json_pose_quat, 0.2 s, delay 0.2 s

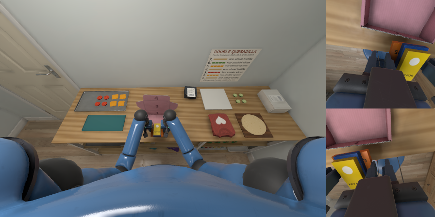R 409 -25 131, 0 7 -100, 0 -100 -7, 24. L 410 113 132, 0 -6 -100, 0 -100 6, 24. Base. Head 0 57. Camera 100 -2 909, 54 0 -84, 0 -100 0
{"right": {"position": [0.409, -0.025, 0.131], "rotation": [0.034, -0.999, 0.001, 0.002], "gripper": 0.024}, "left": {"position": [0.410, 0.113, 0.132], "rotation": [0.031, 1.000, 0.000, 0.001], "gripper": 0.024}, "base": [0.000, 0.000, 0.000], "head": [-0.002, 0.996]}

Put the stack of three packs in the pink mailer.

{"right": {"position": [0.410, -0.021, 0.132], "rotation": [0.040, -0.999, 0.000, 0.001], "gripper": 0.027}, "left": {"position": [0.410, 0.111, 0.132], "rotation": [0.038, 0.999, -0.001, 0.002], "gripper": 0.027}, "base": [0.000, 0.001, 0.001]}
